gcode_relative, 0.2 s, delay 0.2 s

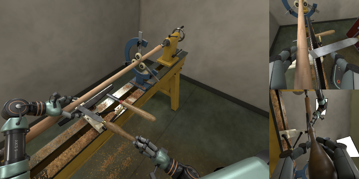R 327 -91 1116, 75 64 14, -9 -12 99, 12, tips 0 -15 143, 12 13 145, -12 15 146. L 579 145 1135, 30 -72 -62, -94 -35 -5, 91, tips 0 55 146, 12 -53 147, -12 -53 146. Base. Head -17 46. Camera 129 -24 1659, 66 -21 -72, -29 -96 0

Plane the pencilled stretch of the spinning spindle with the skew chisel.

T1 G91 G1 X0.0 Y0.0 Z0.0 A0.0 B0.0 C0.0 S0.4
T2 G91 G1 X0.3 Y-0.5 Z0.9 A0.0 B0.0 C0.0 S75.5
